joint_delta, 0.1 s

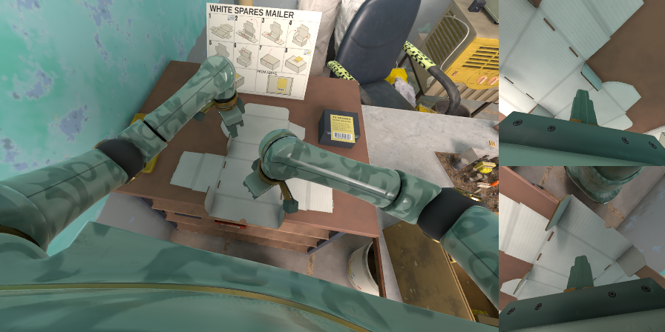R joints 55 12 -81 105 82 -107 69, 352 40 97, 9 17 -98, -78 62 4, 0. L joints 46 18 -38 79 86 -124 24, 520 164 99, 0 -11 -99, 80 60 -6, 0. Torso joints 391. Base. Head 13 59. Camera 114 16 612, 50 12 -86, 23 -97 0

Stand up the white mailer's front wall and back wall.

R503482481495493486496540 L505501496490500501435540 B500500500
